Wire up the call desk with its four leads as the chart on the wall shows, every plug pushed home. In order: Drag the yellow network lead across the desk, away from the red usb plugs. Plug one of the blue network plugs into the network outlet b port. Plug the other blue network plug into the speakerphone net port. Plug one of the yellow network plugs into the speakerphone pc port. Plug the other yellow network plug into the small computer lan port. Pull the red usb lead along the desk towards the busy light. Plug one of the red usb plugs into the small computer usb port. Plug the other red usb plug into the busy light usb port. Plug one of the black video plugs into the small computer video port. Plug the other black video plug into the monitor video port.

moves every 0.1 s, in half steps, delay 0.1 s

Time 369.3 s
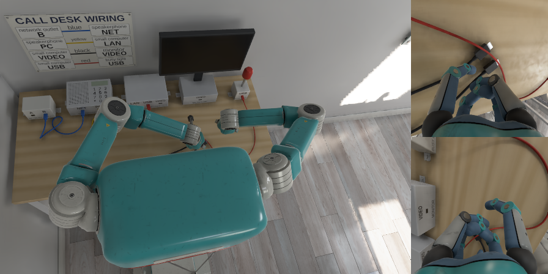C563 R566775395515593534463538415000t500513605i522500623m500484578r478500623e628710374 L534788382522593530555463575000t500488606i519500623m500515578r483500623e457707363

Lt500522511
Lt500514505
hold
Lt500503502
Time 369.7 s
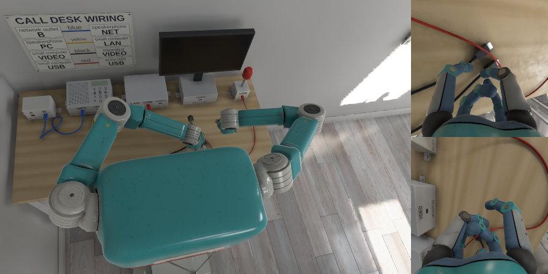C563 R566775395515593534463538415000t500513606i522500623m500484577r478500623e628710374 L534788382522593530555463575000t500511620i523500623m500517579r481500623e457707363

Lt500505503
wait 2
L498504505507506495500
L492512512513510490500
L488516516518512486500
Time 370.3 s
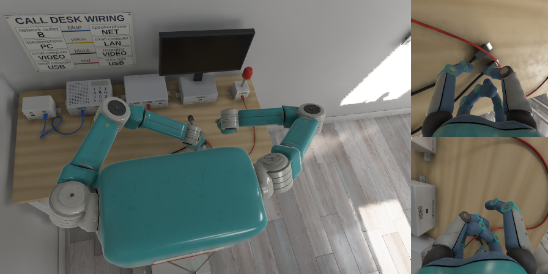C563 R566775395515593534463538415000t500513605i522500623m500484578r478500623e628709374 L534788382524592531556460573000t500517623i523500623m500517579r480500623e456707363

L488518518519512483500
L495518518516510486500
L503516516510506493500
L505512515
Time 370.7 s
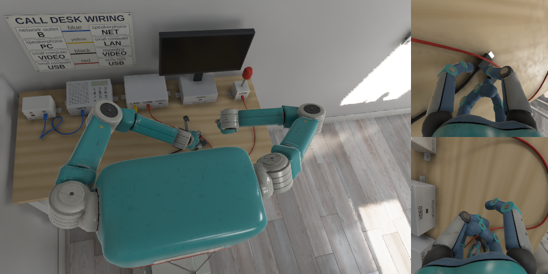C563 R566775395515593534463538415000t500513606i522500623m500484578r478500623e628710374 L532792386537584540557446562000t500517623i523500623m500517579r480500623e449712362

L506508513501502497500
L501508508501500497500
L499510503504500498500
hold
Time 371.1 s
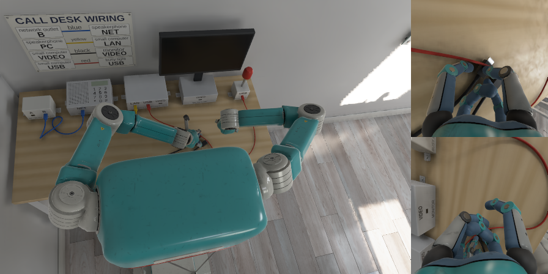C563 R566775395515593534463538415000t500513605i522500623m500484578r478500623e628709374 L533795390539583541556444560000t500517623i523500623m500517579r481500623e450714361

Lr499500500
Li501500500
Lr498500501
Li502500501
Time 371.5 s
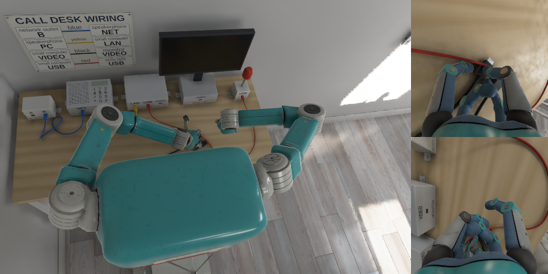C563 R566775395515593534463538415000t500513605i522500623m500484578r478500623e628710374 L533796390539582542556443559000t500517623i523500623m500517579r481500623e450715361

L501500497r497500501
L499498498i502500502r497500502
Lr496500502
hold
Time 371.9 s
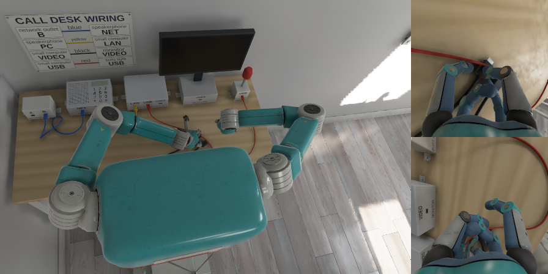C563 R566775395515593534463538415000t500513606i522500623m500484577r478500623e628710374 L533796390539582542556443559000t500517623i523500623m500517579r480500623e450715361

hold
Lr499500500
Li493500501r507500500
Li487500499r515500497
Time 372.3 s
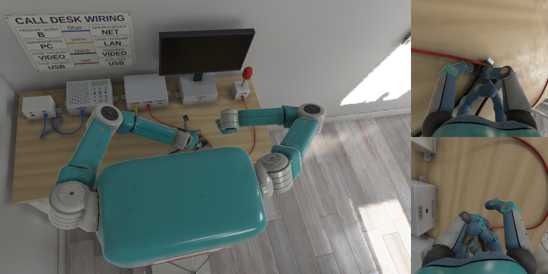C563 R566775395515593534463538415000t500513605i522500623m500484578r478500623e628710374 L533795390539582542556443559000t500517623i523500624m500517579r479500624e450715361

Li488500499
L503500497
Lr507500498
hold
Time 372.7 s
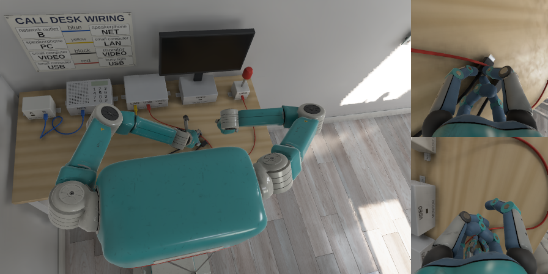C563 R566775395515593534463538415000t500513605i522500623m500484578r478500623e628710374 L533795390539582542556443559000t500517623i513500624m500517579r492500622e450715361

Lr506500498
Lr507500498
Li497500499r508500497
Li497500499r507500497
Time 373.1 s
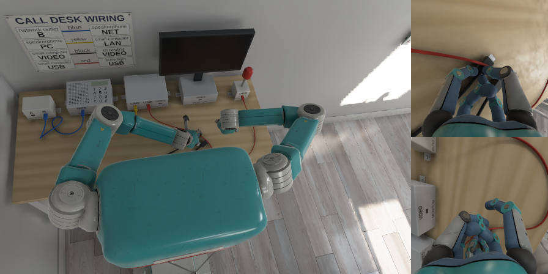C563 R566775395515593534463538415000t500513606i522500623m500484578r478500623e628710374 L533795390539582542556443559000t500517623i513500624m500517579r496500621e450715361

Lr507500497
Lr508500497
Li497500499
hold
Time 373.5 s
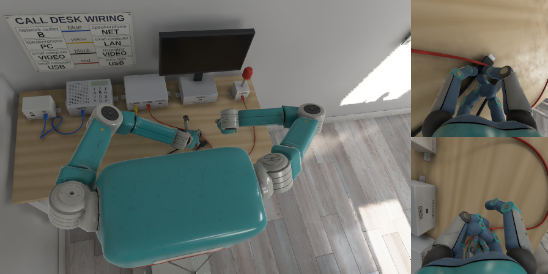C563 R566775395515593534463538415000t500513605i522500623m500484578r478500623e628709374 L533795390539582542556443559000t500517623i513500624m500517579r499500621e450715361

L496496495r505500497
L490494491i496499499r505500498
L483492486i495499499
L476494480i494499499
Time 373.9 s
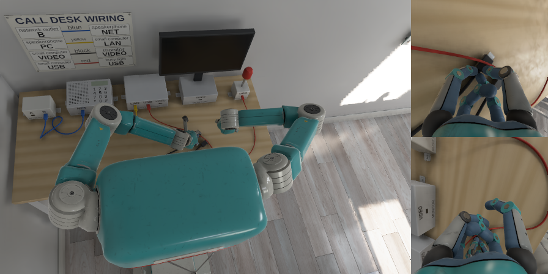C563 R566775395515593534463538415000t500513606i522500623m500484578r478500623e628710374 L531795388539582542556443560000t500517623i513500624m500517579r501500621e449715361

L473492477i494500499r508500496
L473488479
L480474485
L486460489r506500496
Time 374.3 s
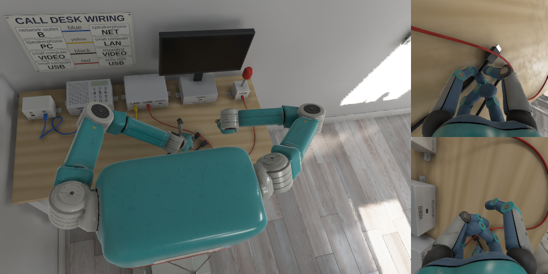C563 R566775395515593534463538415000t500513605i522500623m500484578r478500623e628710374 L526793384539582542556443560000t500517623i512500626m500517579r504500620e443714362

L489456494
L494460496
L497474499
hold
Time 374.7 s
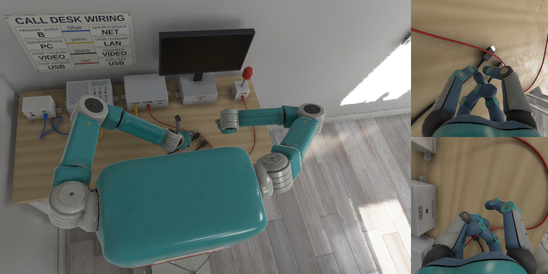C563 R566775395515593534463538415000t500513605i522500623m500484578r478500623e628709374 L524785383539582542556443560000t500517623i513500626m500517579r505500619e439708363

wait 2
Li511500499r489500502
hold
Li511500499
Li506500498r489500501
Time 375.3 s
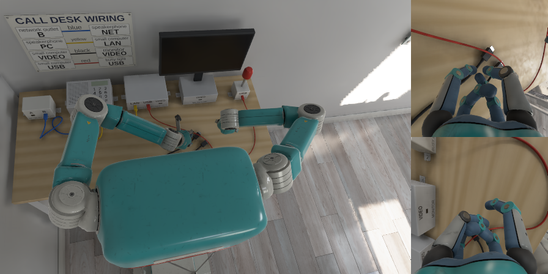C563 R566775395515593534463538415000t500513606i522500623m500484577r478500623e628710374 L524784383539582542556443560000t500517623i518500625m500517579r500500620e439707363

Lr487500502
Lr486500502
Lr489500502
hold
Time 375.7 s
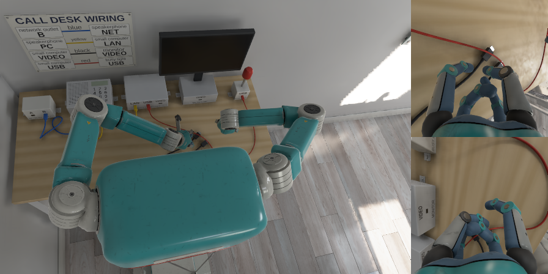C563 R566775395515593534463538415000t500513605i522500623m500484578r478500623e628710374 L524784383539582542556443560000t500517623i523500623m500517579r487500622e439707363

hold
L510512507501500497500
L520526515503498497500
L525534522503498497500e525536491
